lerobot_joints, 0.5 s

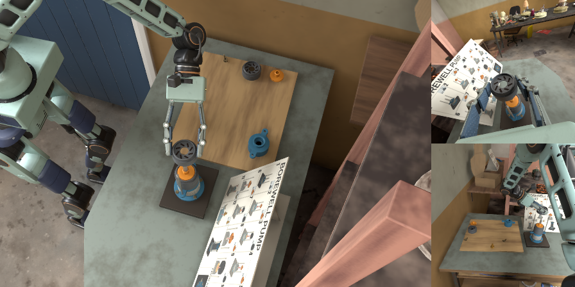R joints -18 40 -4 96 -62 69 -48, 583 -97 1069, 16 -83 -53, -98 -18 -1, 65. Torso joints 415. Base. Camera 799 -537 2054, -13 43 -89, 97 25 -2
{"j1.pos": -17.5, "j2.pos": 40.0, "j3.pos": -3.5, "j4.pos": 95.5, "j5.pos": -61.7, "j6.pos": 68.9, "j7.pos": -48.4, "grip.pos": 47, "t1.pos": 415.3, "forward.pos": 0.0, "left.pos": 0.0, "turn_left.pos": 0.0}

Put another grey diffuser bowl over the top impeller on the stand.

{"j1.pos": -17.2, "j2.pos": 40.1, "j3.pos": -3.9, "j4.pos": 95.8, "j5.pos": -61.5, "j6.pos": 69.1, "j7.pos": -48.0, "grip.pos": 40, "t1.pos": 415.3, "forward.pos": 0.0, "left.pos": 0.1, "turn_left.pos": 0.0}
